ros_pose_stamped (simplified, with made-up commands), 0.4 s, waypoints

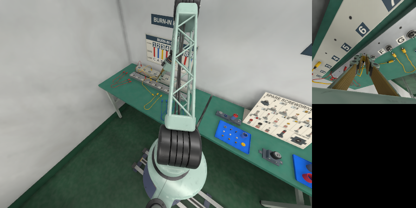R 557 -685 888, 36 28 -89, -61 79 0, 12. Base. Camera 23 147 1648, 36 -52 -78, -82 -57 0
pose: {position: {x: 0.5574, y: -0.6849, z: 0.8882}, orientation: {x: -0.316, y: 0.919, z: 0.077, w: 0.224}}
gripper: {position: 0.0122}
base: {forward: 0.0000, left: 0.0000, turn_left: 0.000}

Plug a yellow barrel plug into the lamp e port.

pose: {position: {x: 0.5569, y: -0.6836, z: 0.8862}, orientation: {x: -0.316, y: 0.919, z: 0.076, w: 0.222}}
gripper: {position: 0.0000}
